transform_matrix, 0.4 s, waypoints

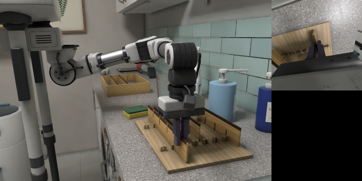R 540 -470 971, 0 0 -100, -100 3 0, 9. Base. Camera 290 -968 1248, 24 94 -24, 97 -26 -3
matrix: -0.025 -1.000 0.000 0.540 -1.000 0.025 0.003 -0.470 -0.003 0.000 -1.000 0.971; gripper: 0.009
base: 0.000 0.000 0.000

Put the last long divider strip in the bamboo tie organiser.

matrix: -0.016 -1.000 -0.001 0.540 -1.000 0.016 -0.001 -0.470 0.001 0.001 -1.000 0.976; gripper: 0.000
base: -0.001 0.000 0.000
